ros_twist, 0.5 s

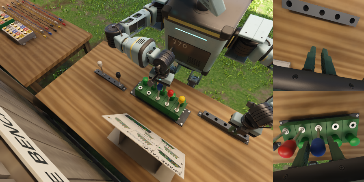R 401 -2 230, -1 1 -100, 12 -99 -1, 42. L 374 408 171, 0 -1 -100, 1 100 -1, 14. Base. Camera 811 170 904, -41 -33 -85, -59 81 -3

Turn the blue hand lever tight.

right_twist: {linear: {x: 0.000, y: 0.000, z: 0.000}, angular: {x: 0.00, y: 0.00, z: 0.50}}
right_gripper: {position: 0.000}
left_twist: {linear: {x: 0.000, y: 0.000, z: 0.000}, angular: {x: 0.00, y: 0.00, z: 0.00}}
left_gripper: {position: 0.014}
cmd_vel: {linear: {x: 0.000, y: 0.000}, angular: {z: 0.000}}
